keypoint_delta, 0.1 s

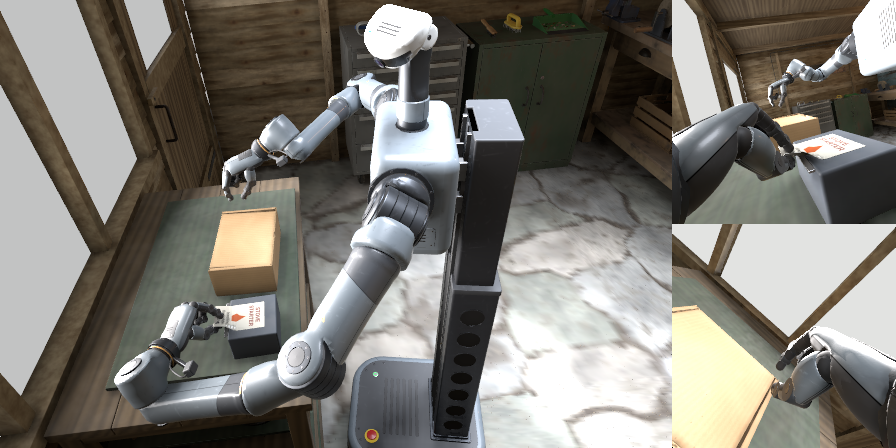R -326 715 1059, -25 97 -5, -94 -25 -22, 9, tips 17 28 123, 25 64 125, 6 44 75, -13 41 66. L -326 796 679, 45 68 58, 13 59 -79, 0, tips 17 -34 124, 24 -53 125, 6 -44 72, -13 -41 65. Base. Camera 893, -4 62 78, 100 7 0

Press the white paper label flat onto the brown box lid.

R500500500495499499504501501t499500501i500500500m500500500r500500500 L501497501499500499499500499t501492498i500506498m500500497r500500497 B500500500
